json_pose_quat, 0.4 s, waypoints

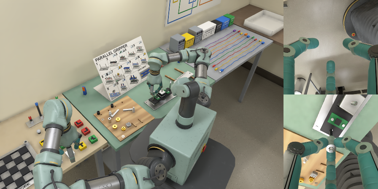R 366 -361 112, 0 -1 -100, -96 28 0, 12, tips 0 -14 146, 13 8 146, -12 8 146. L 353 321 298, 0 0 -100, 0 -100 0, 50, tips 0 33 147, 29 -16 147, -29 -17 146. Base. Camera -174 647 1130, 39 -63 -67, -84 -55 3
{"right": {"position": [0.366, -0.361, 0.112], "rotation": [0.005, 0.602, -0.799, 0.004], "gripper": 0.012, "thumb": [0.000, -0.014, 0.146], "index": [0.013, 0.008, 0.146], "middle": [-0.012, 0.008, 0.146]}, "left": {"position": [0.353, 0.321, 0.298], "rotation": [0.000, -1.000, 0.000, 0.001], "gripper": 0.050, "thumb": [0.000, 0.033, 0.147], "index": [0.029, -0.016, 0.147], "middle": [-0.029, -0.017, 0.146]}, "base": [0.000, 0.000, 0.000]}

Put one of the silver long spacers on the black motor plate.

{"right": {"position": [0.367, -0.361, 0.109], "gripper": 0.000, "thumb": [0.001, -0.008, 0.143], "index": [0.002, 0.001, 0.140], "middle": [-0.003, 0.004, 0.142]}, "left": {"gripper": 0.051}}
